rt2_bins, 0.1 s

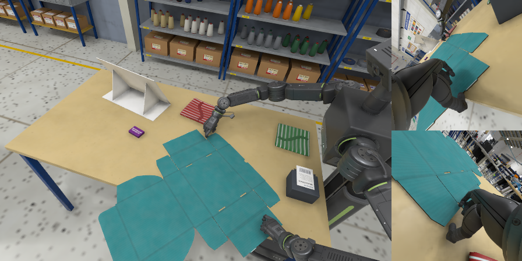R 623 -50 2, 2 8 -100, 30 95 8, 28, tips 13 11 90, 13 68 91, 5 37 63, -8 34 56, -18 33 50. L 230 359 6, 15 -15 -98, -70 68 -21, 28, tips 13 -11 90, 13 -68 91, 5 -36 63, -8 -34 56, -18 -33 50. Base. Camera 448 786 906, 21 -66 -72, -93 -37 7

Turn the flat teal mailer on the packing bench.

0 126 130 128 128 128 128 165 128 128 128 128 128 128 128 128 128 128 128 128 128 128 128 130 126 128 128 128 128 165 128 128 128 128 128 128 128 128 128 128 128 128 128 128 128 128 128 128
